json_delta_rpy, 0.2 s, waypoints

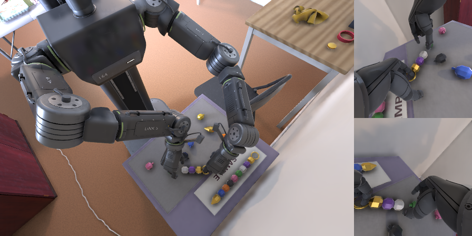R 525 -20 46, 15 7 -99, 49 -87 1, 26, tips 13 13 104, 12 66 106, 5 36 61, -8 34 52, -18 33 48. L 567 85 18, -24 -4 -97, -36 93 5, 27, tips 13 -12 105, 12 -66 106, 5 -37 62, -9 -34 55, -18 -33 50. Base. Camera 660 -50 711, -42 19 -89, 57 82 -9

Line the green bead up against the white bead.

{"right": {"position": {"x": -16.1, "y": -24.3, "z": -1.5}, "rotation": {"roll": 0.5, "pitch": -0.1, "yaw": 21.9}, "grip": 0.33, "thumb": {"thumb_x": 0.0, "thumb_y": 0.6, "thumb_z": 0.0}, "index": {"index_x": 0.1, "index_y": 0.4, "index_z": 0.0}, "middle": {"middle_x": 0.0, "middle_y": -0.1, "middle_z": 1.4}, "ring": {"ring_x": 0.0, "ring_y": -0.1, "ring_z": 1.2}, "little": {"little_x": -0.1, "little_y": 0.1, "little_z": 1.4}}, "left": {"position": {"x": 0.0, "y": -0.3, "z": 0.1}, "rotation": {"roll": 0.1, "pitch": 0.0, "yaw": 0.0}, "thumb": {"thumb_x": 0.1, "thumb_y": 0.0, "thumb_z": 0.0}, "middle": {"middle_x": 0.0, "middle_y": 0.0, "middle_z": 0.1}, "ring": {"ring_x": -0.1, "ring_y": -0.5, "ring_z": -0.1}, "little": {"little_x": 0.3, "little_y": 0.0, "little_z": -0.4}}, "base": {"forward": -0.1, "left": -0.3, "turn_left": 0.0}}
